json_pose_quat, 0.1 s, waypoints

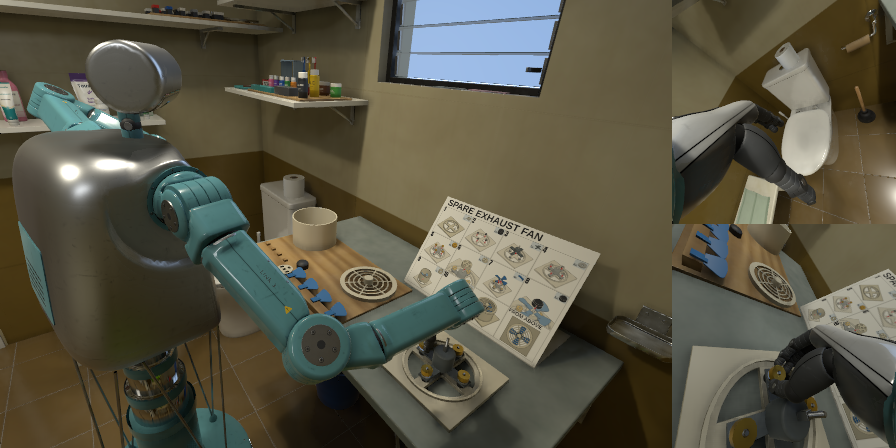R 418 -538 46, 0 0 -100, 80 60 -1, 19, tips 15 30 123, 23 64 125, 6 63 124. L 366 446 157, 0 0 -100, -91 -42 0, 96, tips 15 12 123, 21 -106 124, 4 -106 125. Base. Camera -194 -767 627, 69 59 -42, 66 -75 4
{"right": {"position": [0.418, -0.538, 0.046], "rotation": [0.002, -0.450, -0.893, 0.002], "gripper": 0.019, "thumb": [0.015, 0.030, 0.123], "index": [0.023, 0.064, 0.125], "middle": [0.006, 0.063, 0.124]}, "left": {"position": [0.366, 0.446, 0.157], "rotation": [0.001, 0.844, -0.537, 0.001], "gripper": 0.096, "thumb": [0.015, 0.012, 0.123], "index": [0.021, -0.106, 0.124], "middle": [0.004, -0.106, 0.125]}, "base": [0.000, 0.000, 0.000]}

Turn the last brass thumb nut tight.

{"right": {"position": [0.418, -0.536, 0.046], "rotation": [0.002, -0.631, -0.776, 0.001], "gripper": 0.004, "thumb": [0.016, 0.040, 0.121], "index": [0.023, 0.060, 0.124], "middle": [0.006, 0.060, 0.123]}, "left": {"rotation": [0.002, 0.842, -0.540, 0.001]}, "base": [0.000, 0.000, 0.001]}
